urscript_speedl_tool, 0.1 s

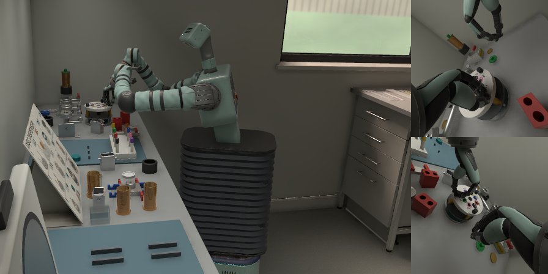R -427 569 2343, 0 100 0, -81 0 -58, 0, tips 14 34 104, 18 44 104, 3 44 104. L -439 606 2207, -3 100 2, 82 4 -57, 8, tips 14 -29 104, 20 -51 105, 5 -49 105. Base. Camera 713, 2 32 95, 100 -6 0

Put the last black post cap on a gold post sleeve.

speedl(in_tool([0.000, 0.000, 0.000, 0.00, 0.00, 0.00]), a=5) # right
rq_move(255) # right
set_thumb([0.000, 0.000, 0.000]) # right
set_index([0.000, 0.000, 0.000]) # right
set_middle([0.000, 0.000, 0.000]) # right
speedl(in_tool([0.000, 0.000, 0.000, 0.00, 0.00, 0.00]), a=5) # left
rq_move(255) # left
set_thumb([-0.010, 0.056, 0.020]) # left
set_index([0.007, -0.031, 0.012]) # left
set_middle([0.001, -0.016, 0.009]) # left
set_base([0.000, 0.000, 0.00])
